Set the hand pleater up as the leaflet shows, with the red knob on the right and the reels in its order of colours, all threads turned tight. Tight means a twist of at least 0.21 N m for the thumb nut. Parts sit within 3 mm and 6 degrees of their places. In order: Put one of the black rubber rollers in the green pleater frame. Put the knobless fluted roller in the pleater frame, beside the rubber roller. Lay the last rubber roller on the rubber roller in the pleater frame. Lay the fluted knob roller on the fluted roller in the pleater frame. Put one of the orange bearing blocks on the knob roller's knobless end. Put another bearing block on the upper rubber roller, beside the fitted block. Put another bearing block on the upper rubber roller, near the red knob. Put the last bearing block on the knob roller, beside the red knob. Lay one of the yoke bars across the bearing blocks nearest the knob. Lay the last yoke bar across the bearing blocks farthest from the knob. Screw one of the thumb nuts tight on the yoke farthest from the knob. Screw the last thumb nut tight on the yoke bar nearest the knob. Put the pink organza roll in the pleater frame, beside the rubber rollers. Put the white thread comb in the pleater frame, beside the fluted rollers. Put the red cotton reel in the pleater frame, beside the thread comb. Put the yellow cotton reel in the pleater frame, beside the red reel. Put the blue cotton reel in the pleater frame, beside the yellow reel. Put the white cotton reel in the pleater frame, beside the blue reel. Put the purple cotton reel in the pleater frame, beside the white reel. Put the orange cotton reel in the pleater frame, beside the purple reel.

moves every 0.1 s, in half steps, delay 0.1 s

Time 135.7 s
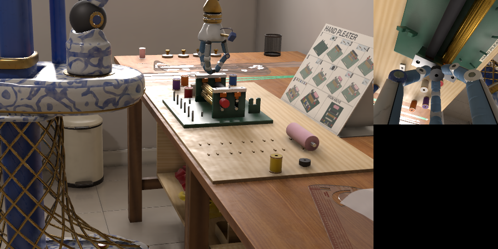C517 R523601747500600500401500484021t500482646i518509646m485509646e461485746

R499498496500500500500
Rt500511495i484492492m514493493
R499500496500498500500t500504499i495497498m505498498
R499500498500496500500t500499500i501500500m500501500
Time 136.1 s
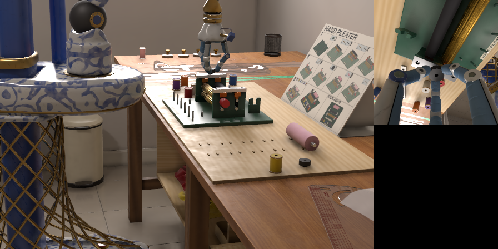C517 R523600747500600500401501485021t500482646i518509646m485509646e461485746

Rt500499500m500501500
R499500498500488500500t500498500i502500500m499501500
R499500498500450500500t500498500i502501500m499501500
R499500498500410500500t500497499i503501499m498502499
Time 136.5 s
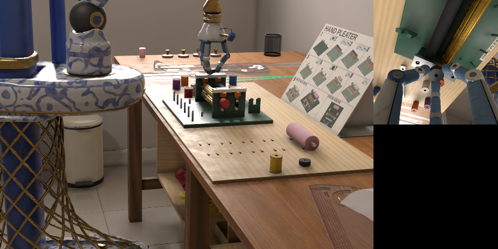C517 R523600747501600500403501477026t500479647i520510646m482510647e461484745

R499500498500390500500t500498499i501501500
R500498500499386498500t500499500
R500498500499386498500m498501500
R500500500500384500500t500499500
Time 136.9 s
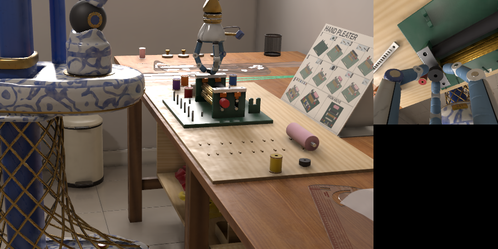C517 R523600747501600500438500421030t500477646i521511646m481511646e462484742

R500500500500384500500t500499500i500501500
R500500500502386499500
R500500500500386500500
R500500500500384500500
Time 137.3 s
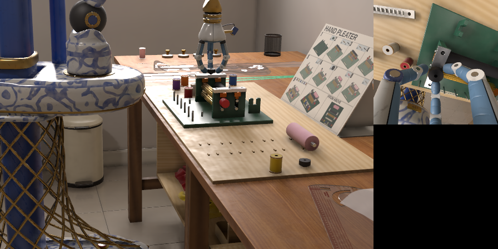C517 R523600747501600500516500401032t500476646i521512646m479512646e462483738

R500498500500384500500
R499498498500386500500
R500500500500386500500
R500500500500386500500
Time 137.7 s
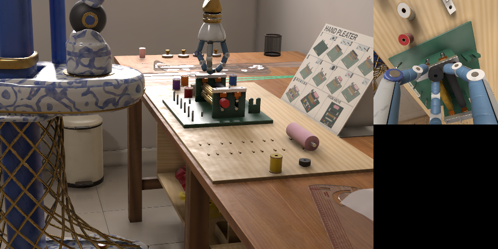C517 R523600747501600500584499445032t500476646i521512646m479512646e463483734

R500500500500386500500
R500500500500384500500
R500500500500384500500
R500500500500384500500
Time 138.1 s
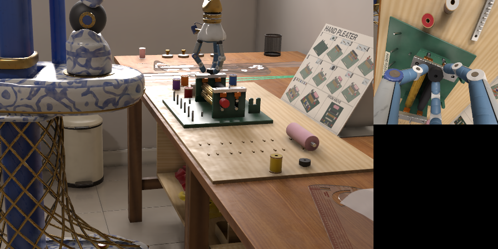C517 R523600747501600500597499524032t500476646i521512646m479512646e464483730

R500500500500386500500
R500500500500386500500
R500500500500386500500
R500500500500386500500
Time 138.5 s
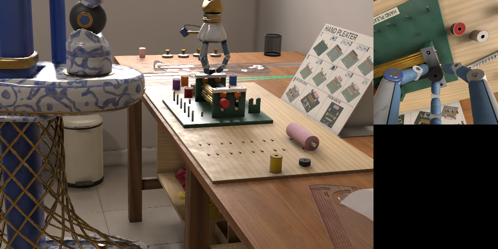C517 R523600747501600501548499588032t500476646i521512646m479512646e465484726

R500498500500386500500
R500498500500384500500
R499500498500384500500
R500500500500386500500
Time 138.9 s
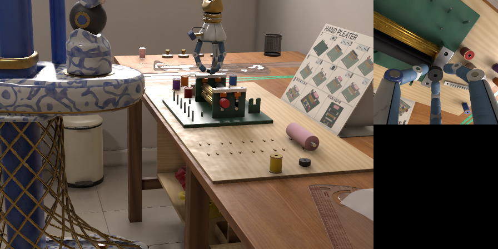C517 R523600747500600500468500595032t500476646i521512646m479512646e466484721

R500500500500386500500
R500500500500386500500
R500500500500384500500
R500500500502384499500
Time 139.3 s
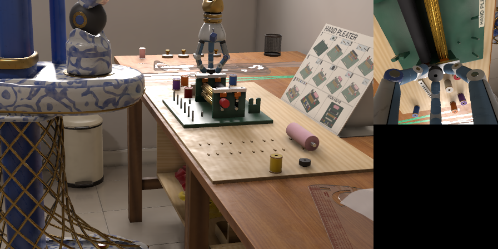C517 R523600747500600500409500541032t500476646i521512646m479512646e468486716

R500500500502384499500
R498500501500394500500e512518454
R500500500499432498500
R501500497500474500500
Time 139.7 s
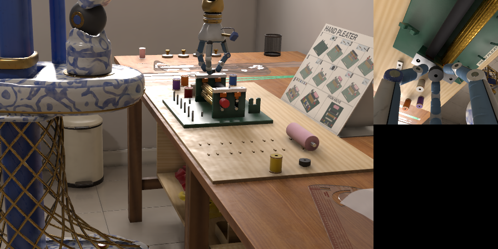C517 R523600747500600500410500455032t500476646i521512646m479512646e470489707

hold
hold
Rt500501500i498499500m502499500e502502493
R498498501500502500500t500504500i496498500m504498500
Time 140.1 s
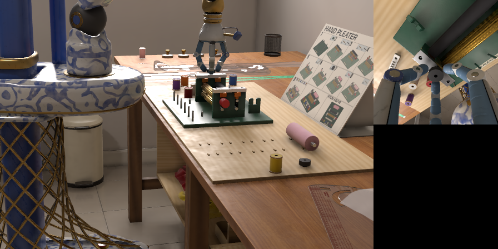C517 R523600747500600500413500451032t500476646i521512646m479512646e471489706

R500500500500504500500e502504487
R500500500500512500500t500504500i496498500m504498500e502504489
R500500500500548500500t500501500i501500500m504498500
R500500500500588500500t500502499i496497498m504497498
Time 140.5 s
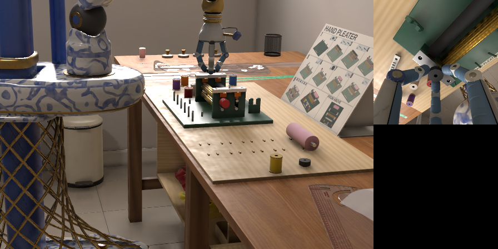C517 R523600747500600500410500457025t500479646i518511647m482511647e471490705

R500500500500610500500t500509496i488493494m511492493
R500500500500616500500t500515493i481489490m517487489
R500498500500616500500t500515493i482490490m517487489
R500498500500616500500
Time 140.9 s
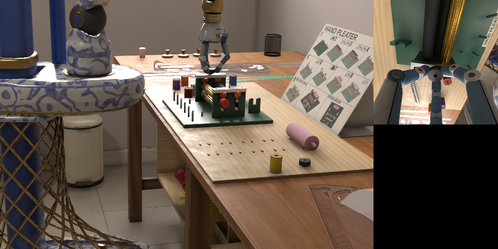C517 R523601747500600500403500523022t500480646i516509646m485510646e469487711

R502498499500614500500t500515493
R502498499498616501500
R500498500498616501500m516487489
R500498500500614500500
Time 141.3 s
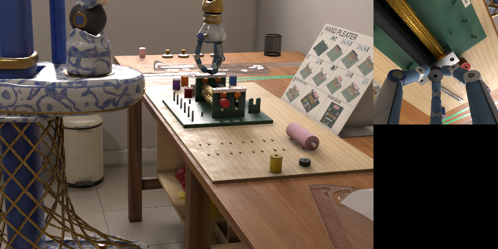C517 R523601747500600500452500588021t500481646i516510645m485510646e467485717

R499498498500614500500
R499498498500616500500
R499498498500616500500
R499498498500614500500i484489491m516486490
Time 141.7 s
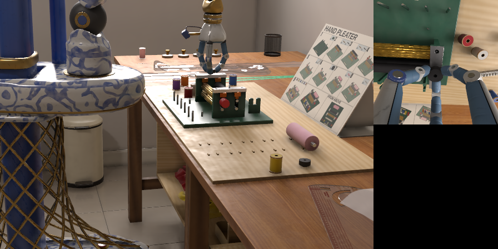C517 R523601747500600500532500595021t500481646i516510645m485510646e466484723

R499498498500614500500
R497498499500614500500
R498498501500616500500
R498498501501616502500
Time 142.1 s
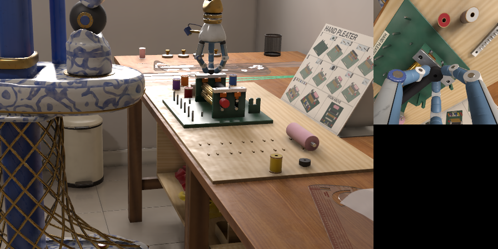C517 R523601747501600500595499532021t500481646i516510646m484510646e465484728

R498498501501616502500
R498498501500614500500i485488491m516485489
R498498501500614500500
R498498501500616500500
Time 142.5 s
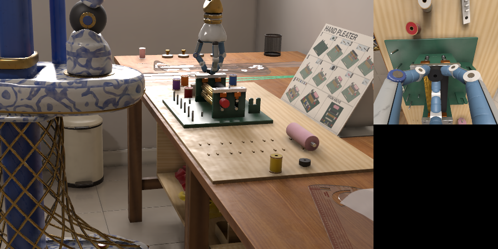C517 R523601747500600501592500461021t500480646i515510646m484510646e464483731

R498498501500616500500
R498498501500614500500
R499498503500614500500
R499498503500616500500
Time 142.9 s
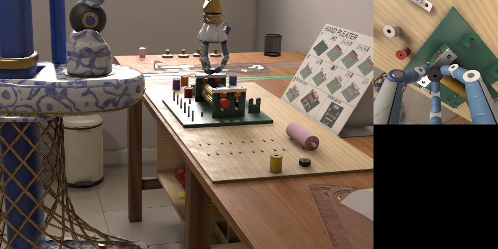C517 R523601746501600501533500406021t500480646i516509646m484509646e463483735

R499498503500616500500
R499498503501614502500
R501498502501614502500
R501498502498614501500
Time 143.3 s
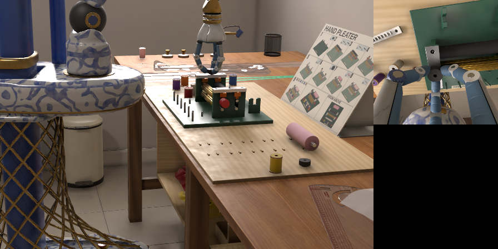C517 R523601746500600501444501417021t500480646i516509646m484509646e462484740

R501498502498616501500
R501498502500608500500
R501498502500570500500
Rt500516492i486488491m515485489
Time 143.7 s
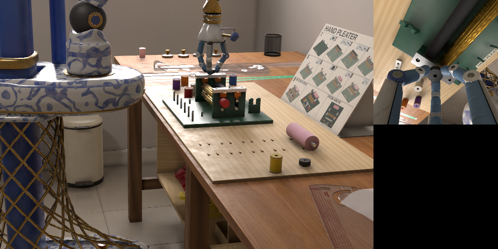C517 R523601747500600500404500473021t500480646i516509646m484509646e461484744

hold
hold
Rt500508496i493494496m508492495e498502507
R503498501500496500500t500500501i499500500m501500500
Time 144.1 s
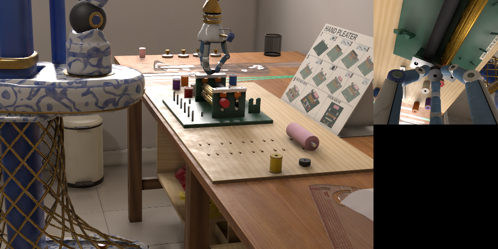C517 R523601747500600500401500485021t500480646i516509646m484509646e461484745

Rt500499500i501500500m499500500e497502510
R502498499500488500500t500498500i501500500m498500500
R500498500500450500500t500498499i502500499m498500499
R500500500500410500500
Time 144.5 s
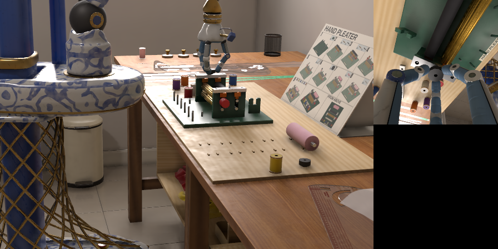C517 R523601747500600500402500478026t500478646i518511646m482511646e461485746

R500500500500390500500
R500500500500384500500
R500498500502384499500i501501500m499501500
R500500500502384499500
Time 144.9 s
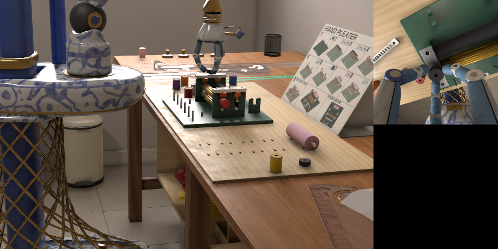C517 R523601747500600500446500416028t500477646i519511646m481511646e462484742

R500500500502384499500
R500500500500384500500m499500501
R499498498499384498500t500499501i501500501m499500501
R499500498500384500500m499501501
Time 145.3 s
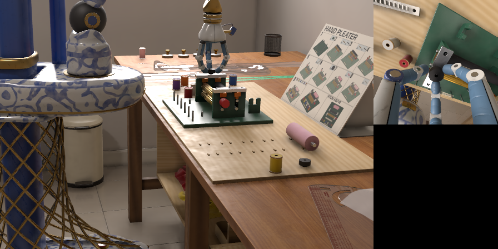C517 R523601747501600500537500407030t500477646i520512646m480512646e462483737

R500500500500384500500t500499501
R500500500500384500500t500499500
R500498500502386499500m499500500
R500498500502386499500
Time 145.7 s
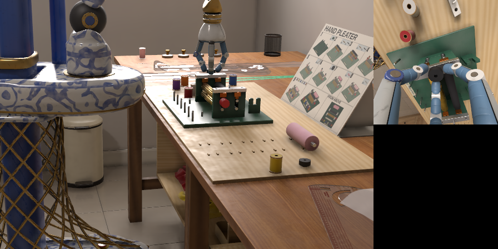C517 R523601747501600500589499455032t500476647i521512647m480512647e463483734

R502500499500384500500
R500500500500384500500
R500500500500384500500
R499500498500384500500
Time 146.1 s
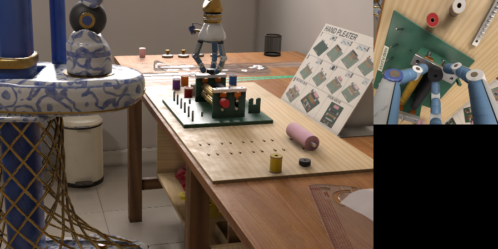C517 R523600747501600501593499536033t500475646i521512647m479512647e464483730

R500500500500386500500
R500500500500386500500
R500500500500384500500
R500500500500384500500
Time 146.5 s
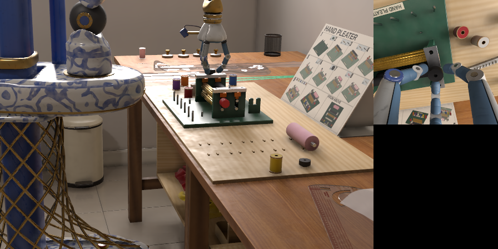C517 R523601747500600501527499596033t500475646i521512647m479512647e465484725

R500500500500384500500
R500498500500384500500
R500498500500384500500
R500500500500384500500
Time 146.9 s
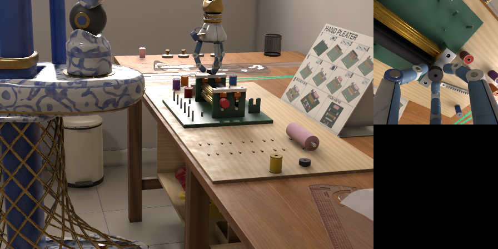C517 R523600747500600500447500585033t500475646i521512647m479512647e467485720

R500500500502384499500
R500500500502386499500
R500500500499384498500e509508465
R500500500499384498500
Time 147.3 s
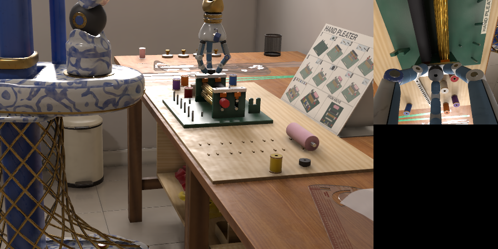C517 R523601747500600500402500518033t500475646i521512647m479512647e468486714

R499500498500384500500
R497500499500392500500e515520452
R500500500500432500500
R502500499502474499500
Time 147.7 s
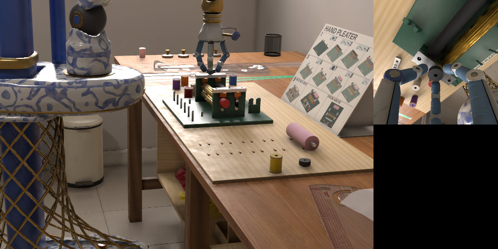C517 R523600747501600500413500450033t500475646i521512647m479512647e471489706

hold
hold
R498500501500502500500t500502500i498499500m503499500e502504495
Rt500505500i496498500m505498500e505506490
